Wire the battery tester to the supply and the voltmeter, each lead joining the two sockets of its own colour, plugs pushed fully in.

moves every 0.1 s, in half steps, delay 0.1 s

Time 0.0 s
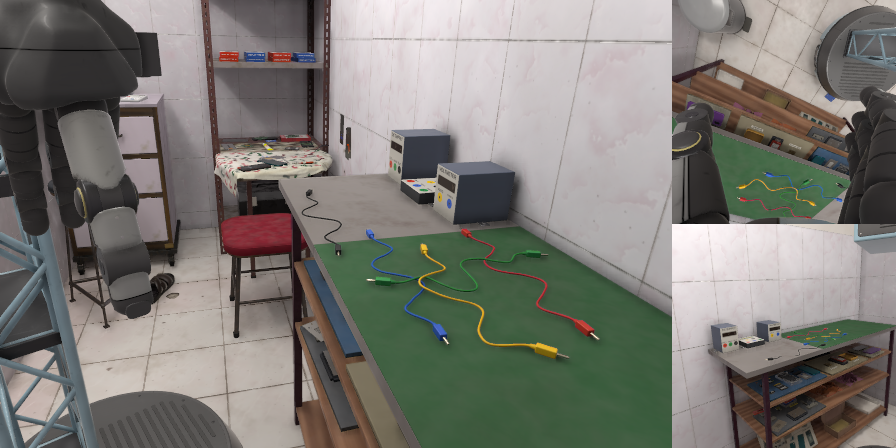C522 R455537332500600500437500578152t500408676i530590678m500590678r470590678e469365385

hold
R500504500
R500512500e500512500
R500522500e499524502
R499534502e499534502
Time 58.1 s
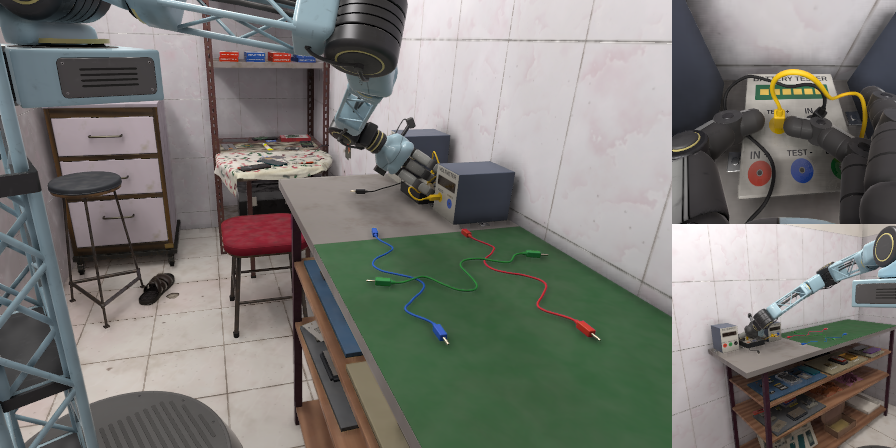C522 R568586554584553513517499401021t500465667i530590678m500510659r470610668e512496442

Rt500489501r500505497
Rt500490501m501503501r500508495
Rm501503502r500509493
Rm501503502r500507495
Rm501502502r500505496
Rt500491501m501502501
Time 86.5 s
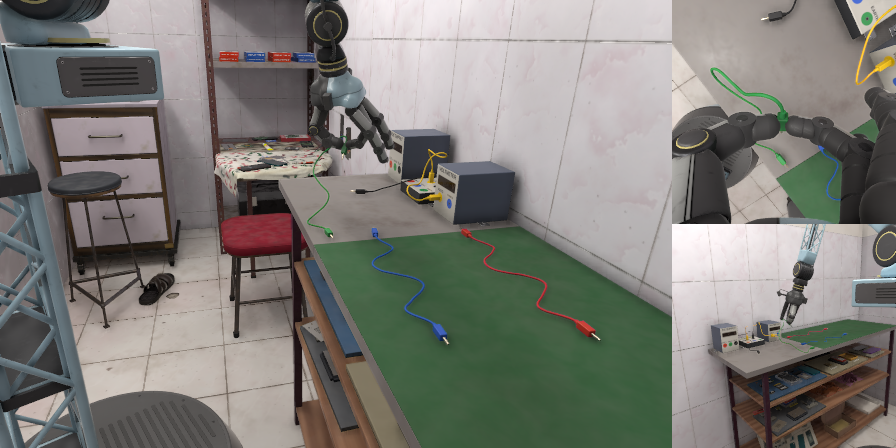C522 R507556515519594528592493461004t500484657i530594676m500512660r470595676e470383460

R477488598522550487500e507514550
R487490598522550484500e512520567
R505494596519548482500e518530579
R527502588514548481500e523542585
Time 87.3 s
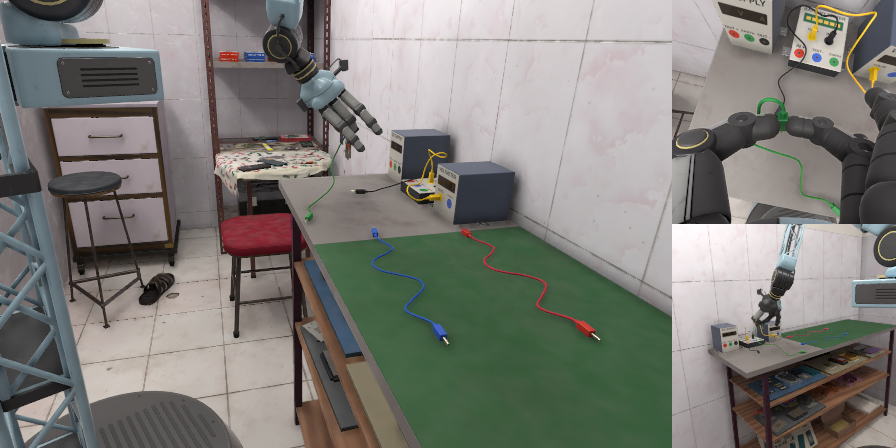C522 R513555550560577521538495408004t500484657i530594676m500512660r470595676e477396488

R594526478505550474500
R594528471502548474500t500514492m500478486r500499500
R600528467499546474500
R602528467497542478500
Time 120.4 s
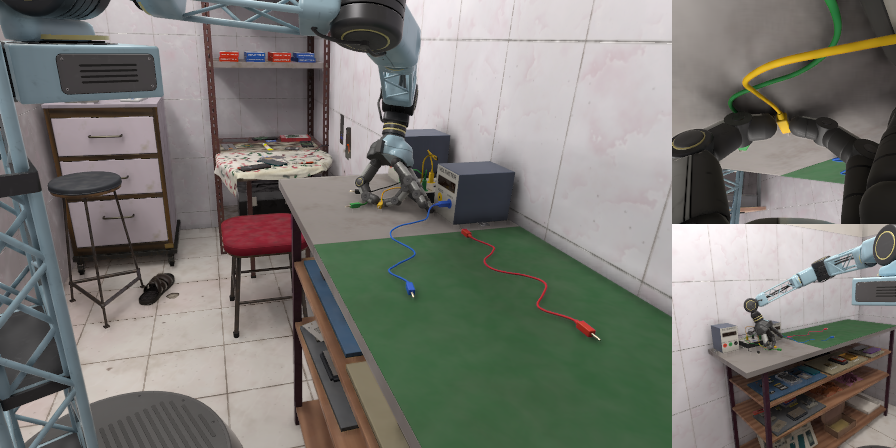C522 R532596526484591462582491444011t500481657i530621660m500515660r470624657e514487450

Rt500501500i500503497m500496498
R500504497t500506497i500500499m500488493r500495505
R500496497t500511495i500497503m500480488r500493506
R500488497t500512494i500494505m500479487r500493506
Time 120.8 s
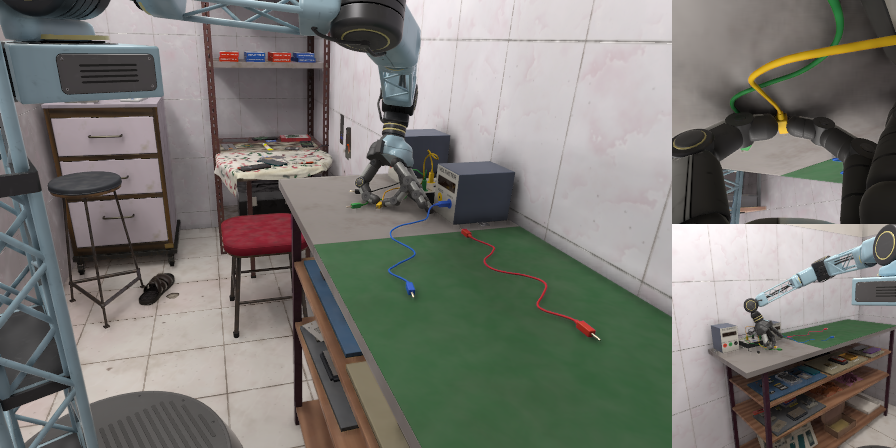C522 R532596526484591462582490444006t500482656i530619662m500512660r470623659e514487450

R500478497t500511495i500493505m500482489r500492506
R500470500t500507497i500492506m500487493r500492506
R500466500t500505498i500494504m500491495r500492506
R500466500i500495503r500492505
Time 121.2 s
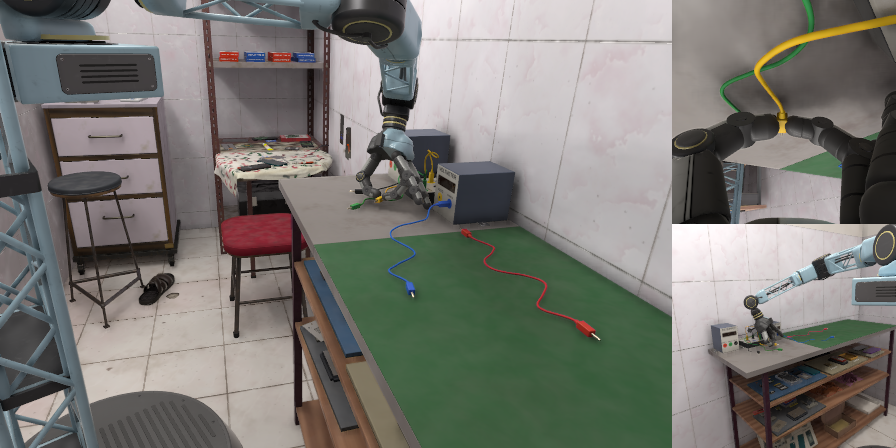C522 R532591525485591461582490443005t500483657i530611668m500511660r470613667e514484450

R500470500i500497502r500492505
R500474500i500496502r500493504
R500484500i500496502r500493504
hold
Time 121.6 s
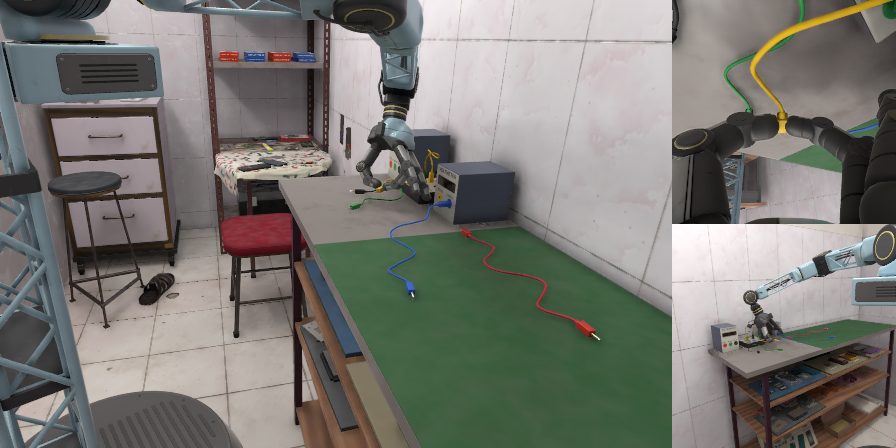C522 R532585525485591461582490444005t500483657i530605672m500511660r470604672e514480449

Ri500496502r500496502
Ri500496502
hold
R497498500i500496502r500498501
R496496499500498500500
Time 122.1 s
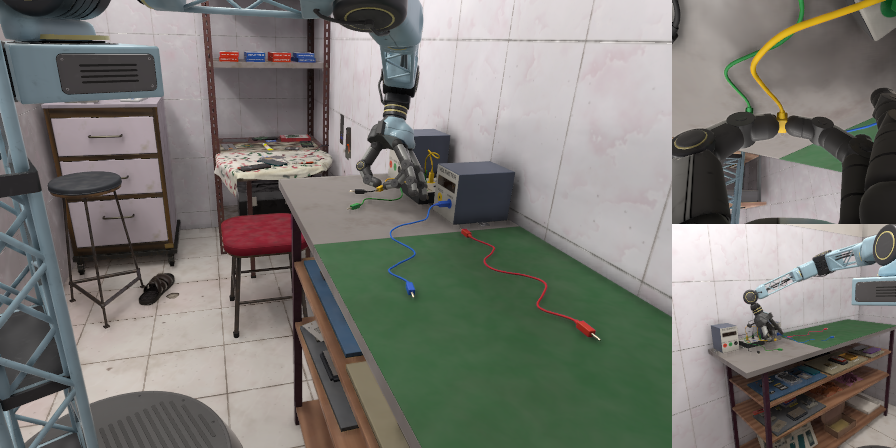C522 R532585525484591461582490444005t500483657i530600674m500511660r470599675e514479449

R491494496500492500500
R485492494502484501500e500494490
R483490492502474501500e500492487
R486490489500466503500
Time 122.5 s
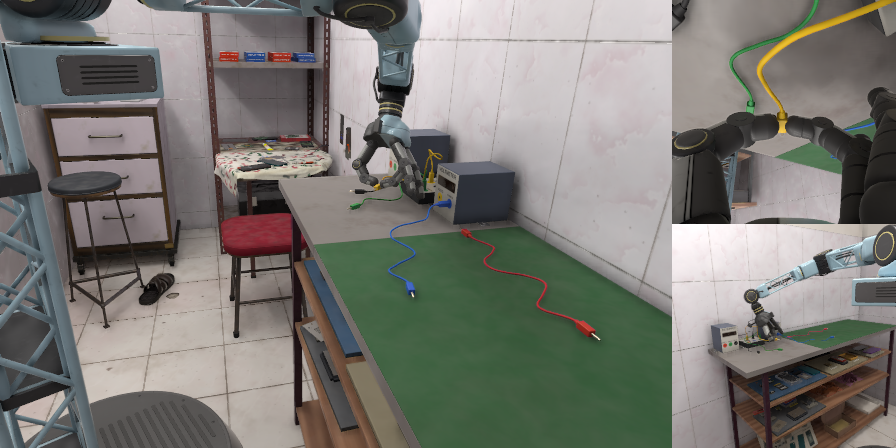C522 R530584525488591461587491451005t500483657i530598675m500511660r470597676e514478447

R487488488500458503500t500506497i500498500m500489494r500499500
R486490485502450504500t500507497m500487493
R489488482501446506500t500508496i500498500m500485491r500499500
R494488478501446506500t500510495m500483490r500498500e496476475
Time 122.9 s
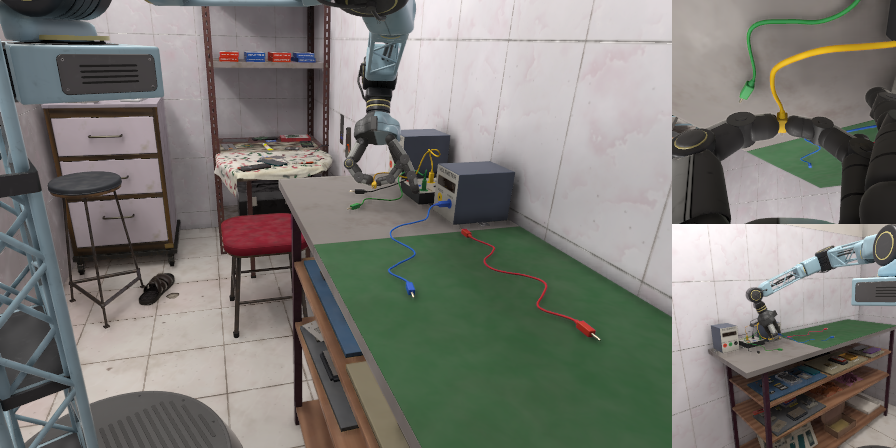C522 R527581522500591459598493483005t500483657i530595676m500511660r470596676e514474445

R500490477501446506500t500511494m500482488e496480469
R502492477499446504500t500512493m500480486e495476474
R506494479499446504500e494476471
R508496479499448504500t500513493m500478486
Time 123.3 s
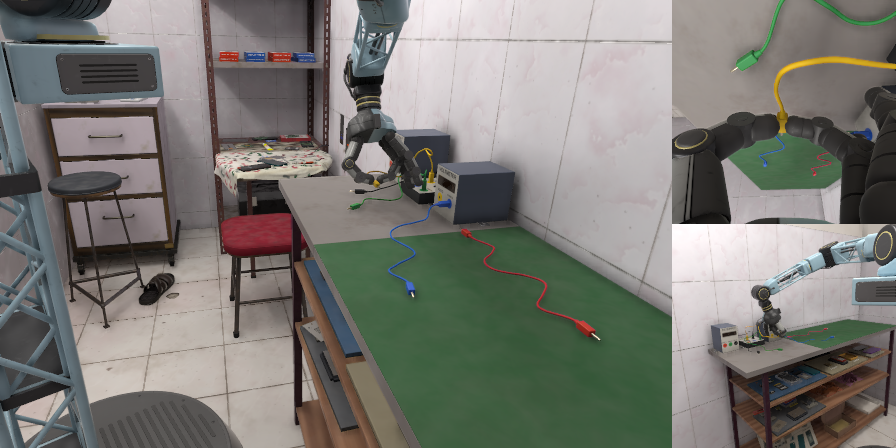C522 R528579517513591462597496525005t500483657i530594676m500511660r470594676e513468439

R513496480499448504500
R514500481499446504500
R518502483499446504500e490480463
R519504484498446503500e490486463
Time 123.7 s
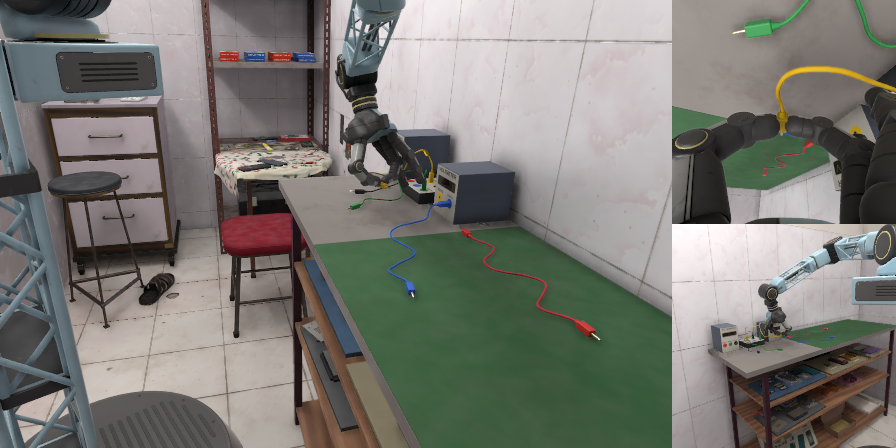C522 R531579513525592469579499561004t500483657i530594676m500511660r470594676e511462433

R520504487498446503500e490482467
R519506492498446503500e490480470
R520510493498446503500e490482470
R522510494498446503500e490484470
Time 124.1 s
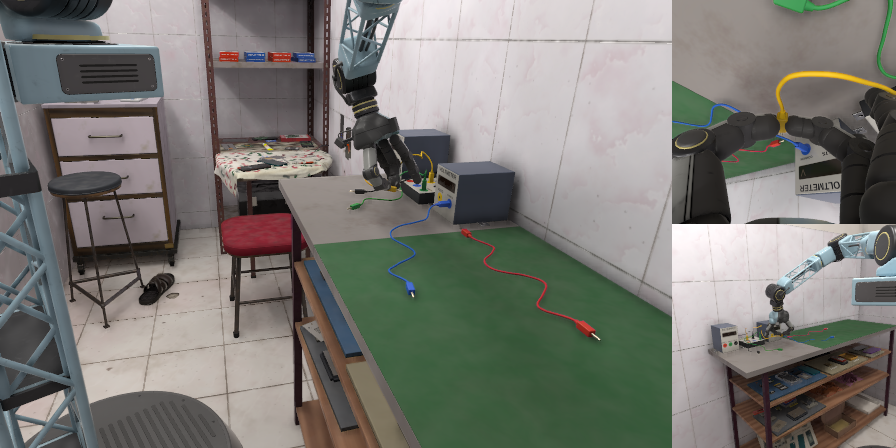C522 R536580511534592479548502588004t500483657i530594676m500511660r470594676e510459426

R521512496498446503500e490488470
R520512497497446500500e489484472
R520512500497446500500e490476483
R520512500497448500500e491450506
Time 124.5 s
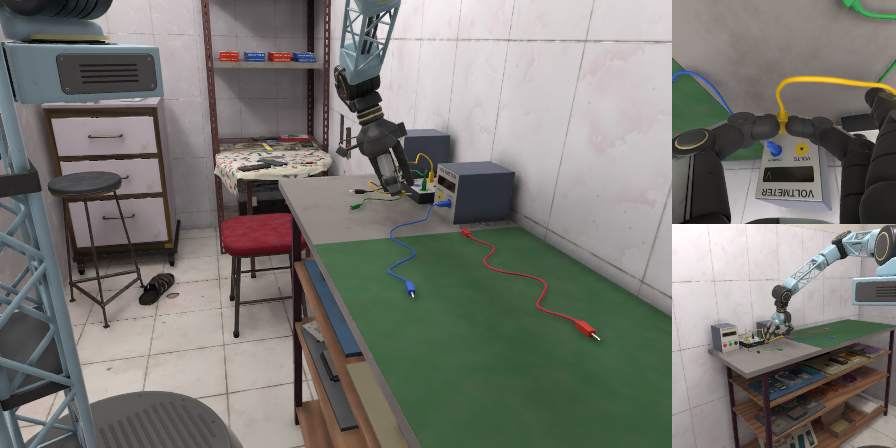C522 R540583510539592492508505600004t500483657i530594676m500511660r470594676e508455420

R523514502497458500500e494434528
R525516504499468502500e497436548
R524508505500482500500e498448546
R519500502e498466533
